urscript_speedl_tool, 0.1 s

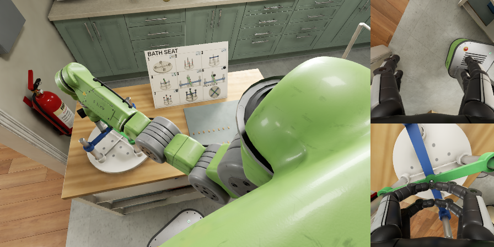R -322 623 390, -1 100 0, 62 1 -79, 8, tips 18 -12 131, 18 12 131, -18 10 129, -18 -3 129. L -442 898 -258, 0 100 0, 67 0 74, 126, tips 18 74 147, 18 -74 147, -18 -74 147, -18 74 147. Base. Head -40 57. Camera 1633, 0 84 54, 100 0 0

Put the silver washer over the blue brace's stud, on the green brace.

speedl(in_tool([0.000, 0.000, 0.000, 0.20, -0.03, 0.00]), a=5) # right
rq_move(255) # right
set_thumb([0.000, 0.000, 0.000]) # right
set_index([0.000, 0.000, 0.000]) # right
set_middle([0.000, 0.000, 0.000]) # right
set_ring([0.000, 0.000, 0.000]) # right
speedl(in_tool([0.000, 0.000, 0.000, 0.00, 0.00, 0.00]), a=5) # left
rq_move(0) # left
set_thumb([0.000, 0.000, 0.000]) # left
set_index([0.000, 0.000, 0.000]) # left
set_middle([0.000, 0.000, 0.000]) # left
set_ring([0.000, 0.000, 0.000]) # left
set_base([0.000, 0.000, 0.00])
set_head([0.00, 0.00])
